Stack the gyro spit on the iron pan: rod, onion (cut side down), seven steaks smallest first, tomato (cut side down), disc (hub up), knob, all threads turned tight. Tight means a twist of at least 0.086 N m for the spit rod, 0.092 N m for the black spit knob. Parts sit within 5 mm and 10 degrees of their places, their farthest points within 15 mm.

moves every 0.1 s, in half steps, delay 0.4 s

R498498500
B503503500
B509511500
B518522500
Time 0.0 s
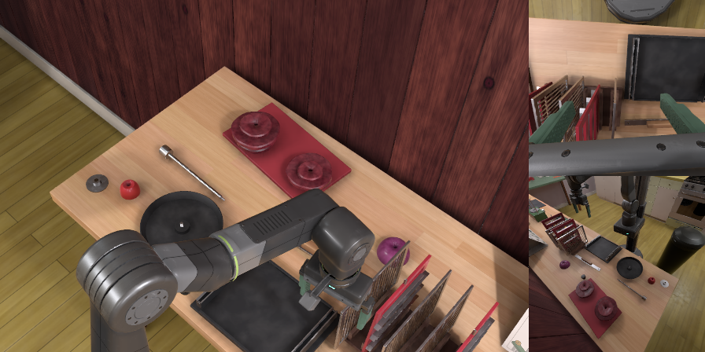C552 R532793400500600500417500556110e456699361

B527532501
B534539501
B538543501
B539545501
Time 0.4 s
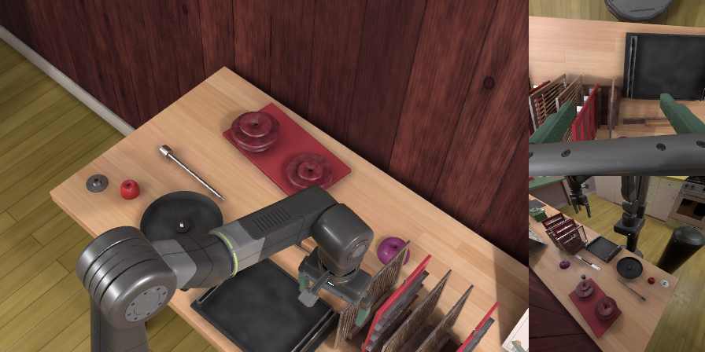C552 R531793403500600500417500556110e455699364

B537544501
B534541501
B529535501
B523526500
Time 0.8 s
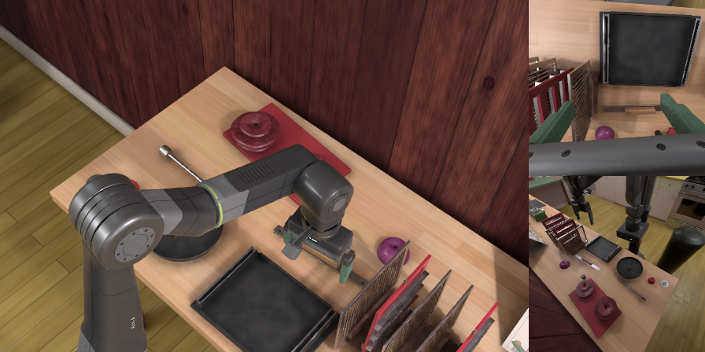C552 R525793427500600500417500556110e449698384

B514516500
R501500494
hold
hold
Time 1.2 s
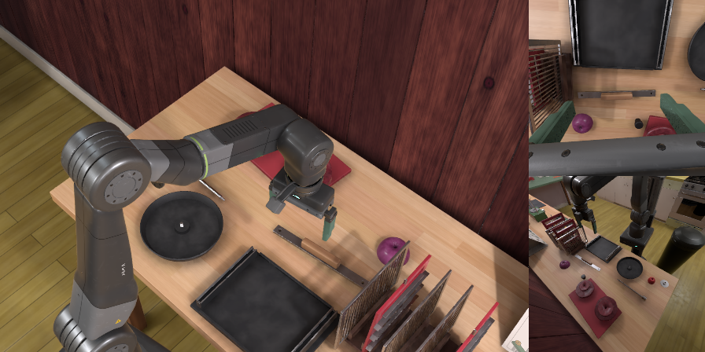C552 R518793449500600500417500556110e443699407

hold
hold
hold
hold
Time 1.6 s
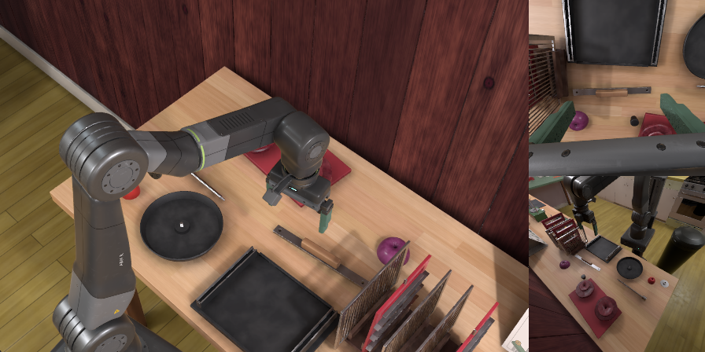C552 R517793451500600500417500556110e441698412

R498500502
R490504510502494498500
R479512522505488497500
R466520536509482494500
R455526548512476492500
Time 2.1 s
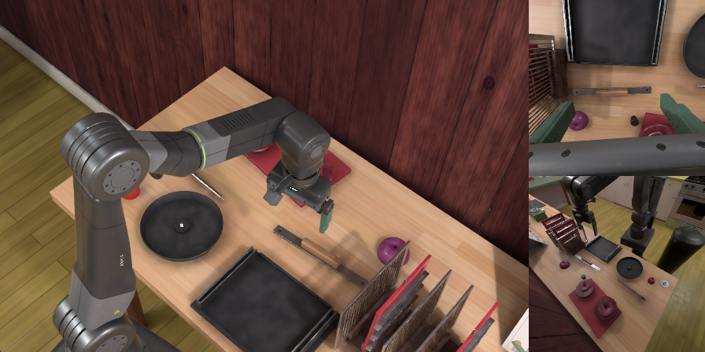C552 R517793451500600500417500556110e442699413

R450530555514472493500
R446532560515470495500
R444532560515468495500
R444532560515468495500
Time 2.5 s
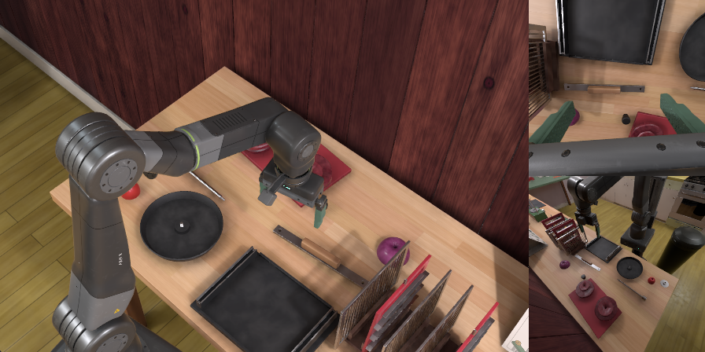C552 R513796457502600504412500548110e439698412

R444532560517470497500
R444532560516470499500
R444532560516470499500
R444532562518470500500
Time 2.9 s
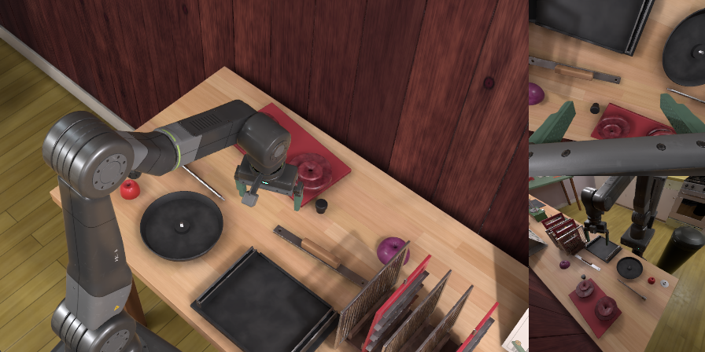C552 R502803470505599515404500527110e435698413

R442532559518470502500
R442532559518470502500
R442530559518468502500
R443530557516468503500
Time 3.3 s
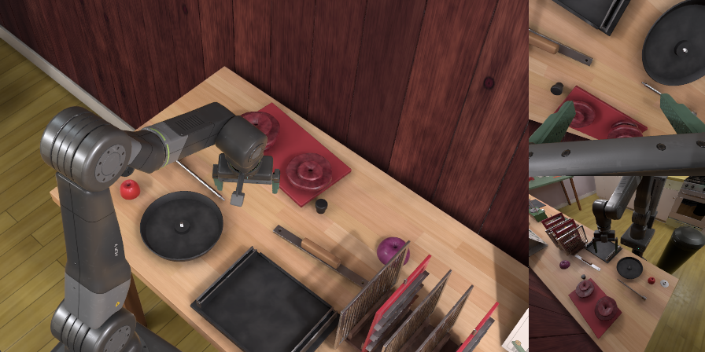C552 R490811483501596528400500504110e434698416

R445528556515472505500
R450526553515474505500
R459522540511478504500
R467516530509482504500
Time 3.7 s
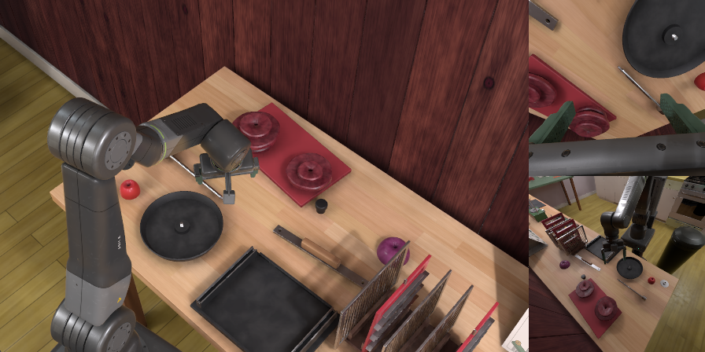C552 R477818497493592539402501480110e436700423

R477510522507488504500
R483508515503492503500
R491504506502494502500
hold
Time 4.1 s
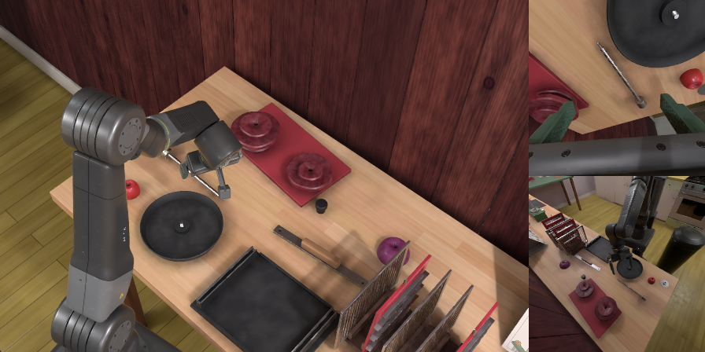C552 R466824508481587546408500461110e438703432

hold
hold
hold
hold
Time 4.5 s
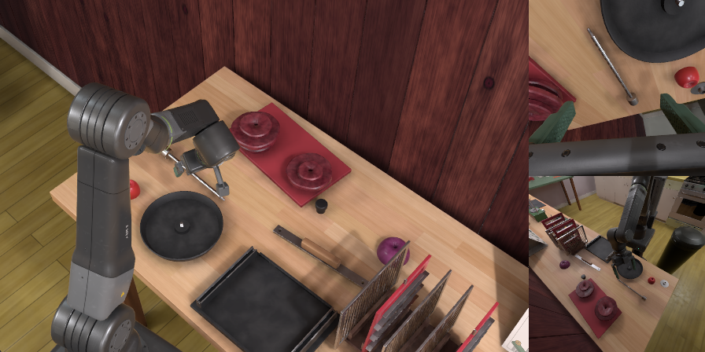C552 R462826512476585547411500455110e439705436

R498498498
R499498496
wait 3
R489510512504496501460
R480522526505488503460
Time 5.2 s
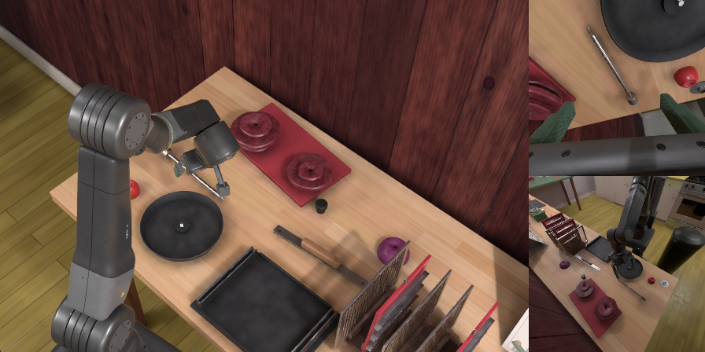C552 R462826512476585547411500454110e439704436

R468540544509480506460
R457552558511474506460
R454556564512472509460
R457554560512472509469
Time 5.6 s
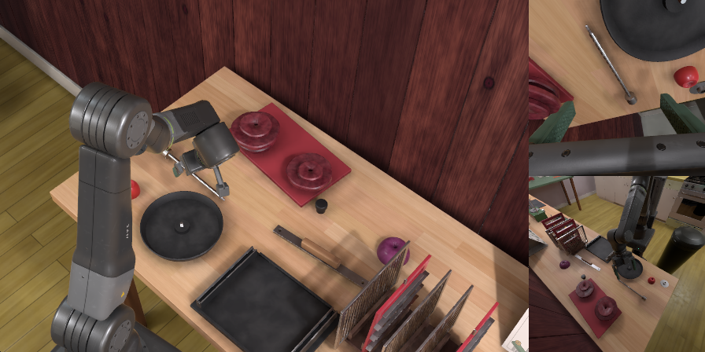C552 R461828513474584548412500452110e440705437

R463546551510476508500
R467534540509482508500
R478522526505488505500
R486514516503492503500
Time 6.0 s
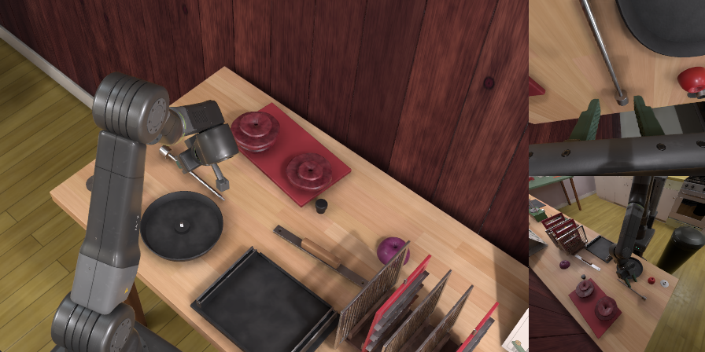C552 R452839526460578548423500436034e445714452

R494506507
R498502500502498500500
hold
hold
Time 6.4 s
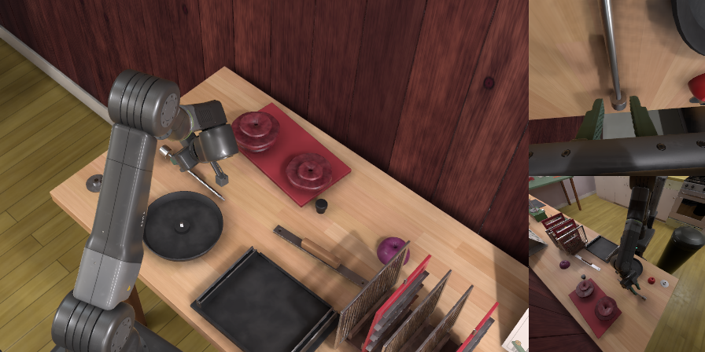C552 R446846535451574546432500427033e448723463

hold
R500502498
R500506498498502500500
R498508498
R499508496500502500500
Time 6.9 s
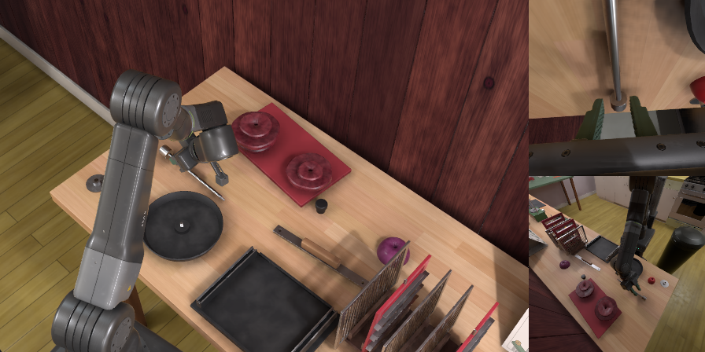C552 R445847535450573546433500426033e448725465

R499510496
R500510498
R500508498
R500508498
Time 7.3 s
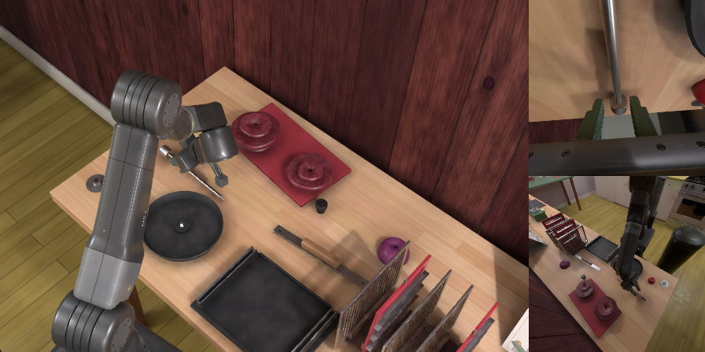C552 R445849535450574546432500426033e448725465

R498510498
R498510498
R500508498
R500508498
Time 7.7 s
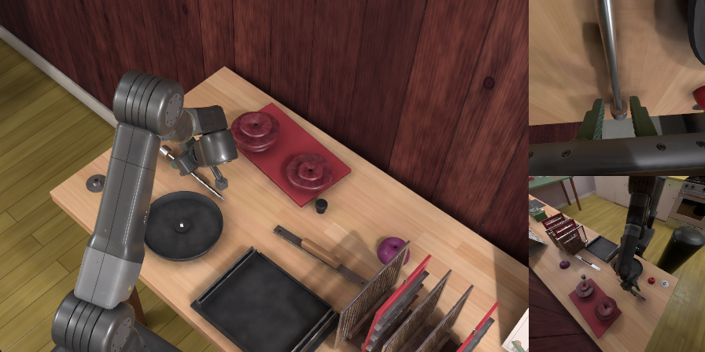C552 R445851535450574546432500427033e449726466

R500508498
R498508498
R498508498
R500498498
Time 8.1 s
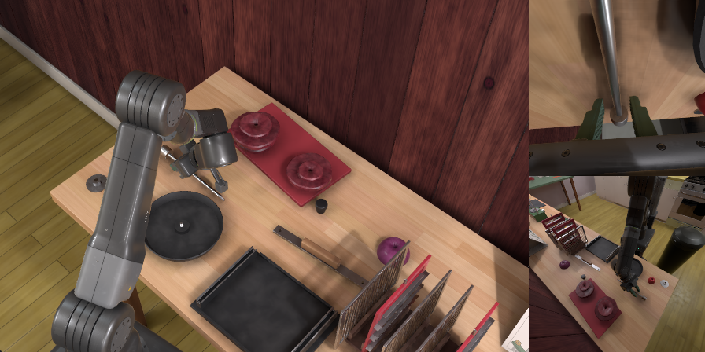C552 R445853535450574546432500427033e449728468

hold
hold
hold
R498498498
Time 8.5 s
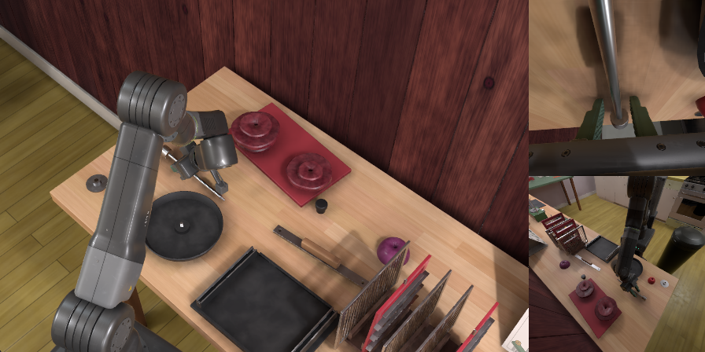C552 R445854535450573546432500427033e450729468

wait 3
R500496498500502500467
hold
R500496498
hold
hold
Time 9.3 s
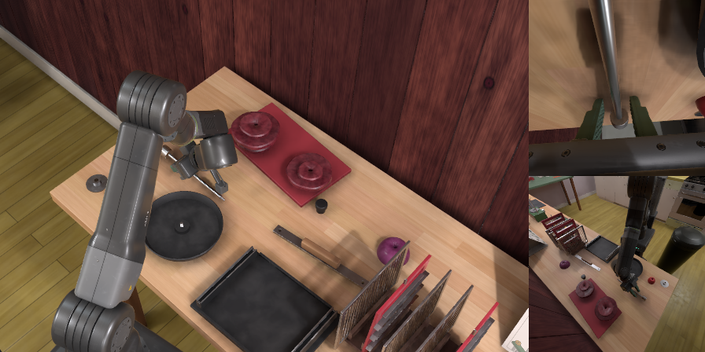C552 R445854535451574546432500427033e450729468

hold
hold
hold
R498480498
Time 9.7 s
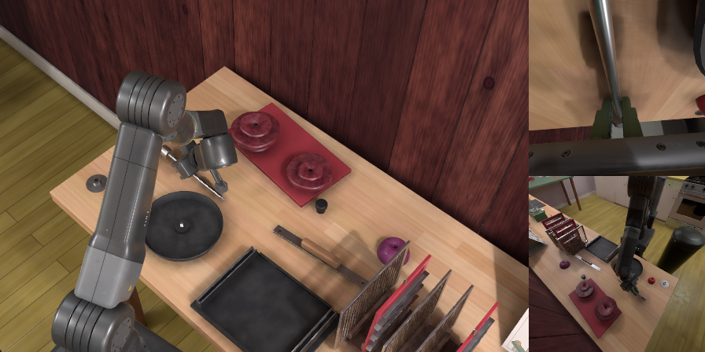C552 R445854535451574546431500427009e450728468

R499460496497498497500
R501444488490496488500
R502438480482496480500
R503442476479496475500
R505452477477496473500
R505456477475496472500
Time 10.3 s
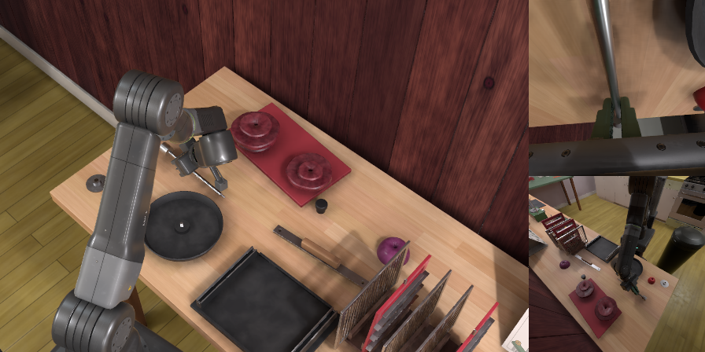C552 R445850535451575545432500427009e448725466

R505458475475496472500
R504462470478496471500
R505466468478496471500
R504470464477496473500
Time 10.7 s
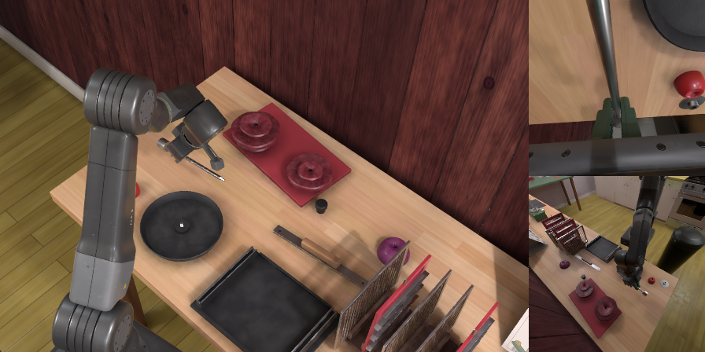C552 R446838530464588531434500425009e438716457

R504474460477494473500
R505478458478494471500
R506482454478496471500
R505486450478496471500
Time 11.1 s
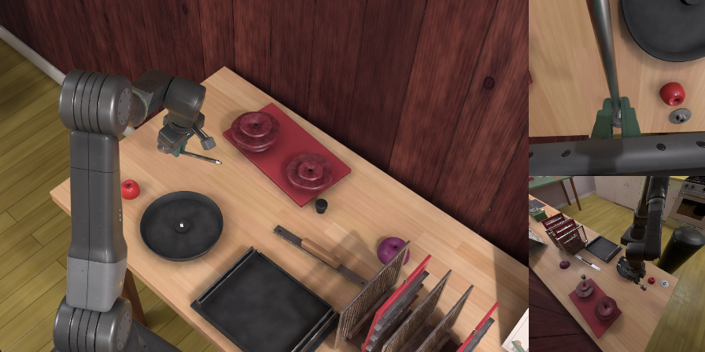C552 R447830524484598514437500423009e430711451

R505488448478496471500
R503492447480496471500
R503496446480494471500
R506496444478494471500
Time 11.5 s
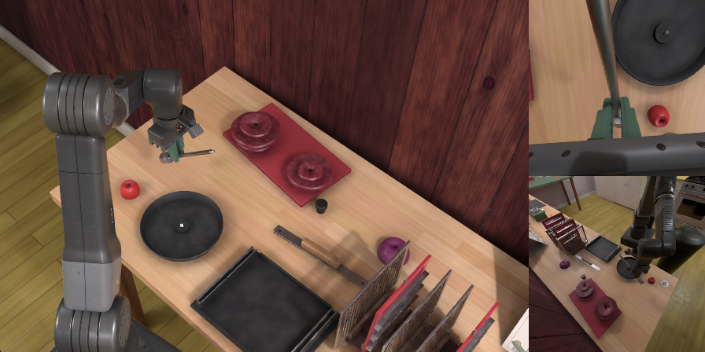C552 R448825515506600496440500420009e424709449

R505498446480496471500
R503500447480496469500
R503500447480496469500
R505504450482496472500
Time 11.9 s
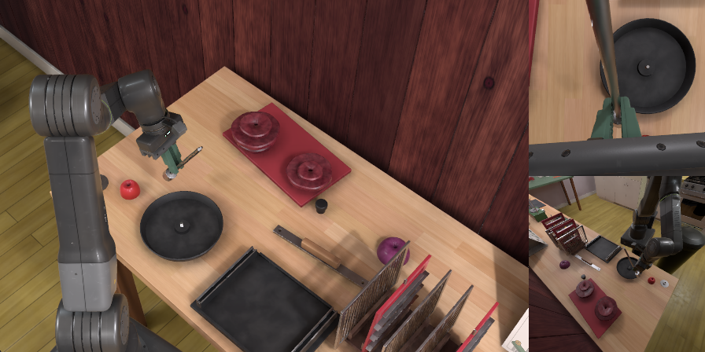C552 R449824504528594481443500418009e419708447

R505510456483496474500
R504512464485496476500
R501514474488498481500
R502516482492500488500
